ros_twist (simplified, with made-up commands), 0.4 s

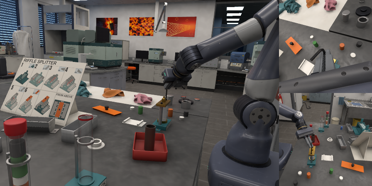R 405 -58 182, 55 -56 -62, -71 -70 0, 4. Base. Camera 126 781 341, 44 -87 -22, -89 -46 5

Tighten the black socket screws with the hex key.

twist: {linear: {x: 0.000, y: -0.002, z: 0.036}, angular: {x: -0.01, y: 0.01, z: 0.42}}
gripper: {position: 0.000}
cmd_vel: {linear: {x: 0.000, y: 0.000}, angular: {z: 0.000}}
